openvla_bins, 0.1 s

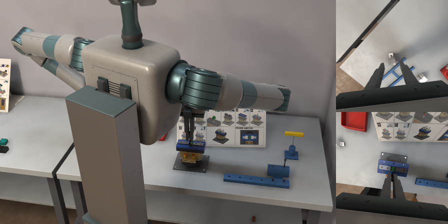R 93 108 1757, 5 84 53, 98 7 -21, 7. L -328 129 1940, 5 85 52, 74 -38 55, 52. Base. Camera 2019, -4 -85 -52

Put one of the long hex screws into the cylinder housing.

128 129 129 128 128 128 0 128 128 128 128 128 128 103 128 128 128
